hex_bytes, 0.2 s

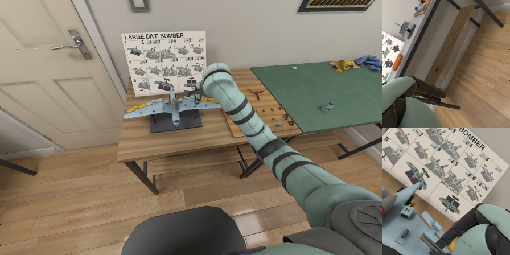R 33 377 422, -14 99 6, -7 -7 100, 0, tips 13 28 104, 15 45 106, 6 37 53. L -559 435 -104, 5 98 -21, 100 -5 3, 81, tips 13 10 103, 18 -89 104, 3 -90 105. Base. Camera 1337, 2 80 60, 100 -3 0

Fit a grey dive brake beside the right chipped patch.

8097FC874800800800FED8008008008008008008008008007FF8047FE800800800000800800800800800800800800800800800800
